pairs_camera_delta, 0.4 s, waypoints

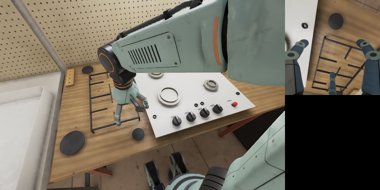R -59 53 492, 1 60 80, -100 7 -4, 137, tips 0 -76 147, 66 38 147, -66 38 147. Base. Head -17 53. Camera 1350, 0 -61 -79

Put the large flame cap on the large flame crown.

position x=-134 y=+55 z=-42 rotation rx=-0.8 ry=+1.4 rz=+2.8 grip=-1 thumb thumb_x=+0 thumb_y=+0 thumb_z=+0 index index_x=+0 index_y=+0 index_z=+0 middle middle_x=+0 middle_y=+0 middle_z=-1
